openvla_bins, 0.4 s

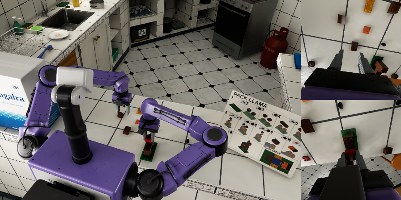R -7 192 1278, -2 76 65, 97 18 -18, 30. L -150 62 1382, -2 76 65, 96 18 -19, 45. Base. Camera 1084, 2 -76 -65

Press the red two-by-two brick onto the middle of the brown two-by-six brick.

128 134 134 128 128 128 55 128 128 128 128 128 128 123 128 128 128
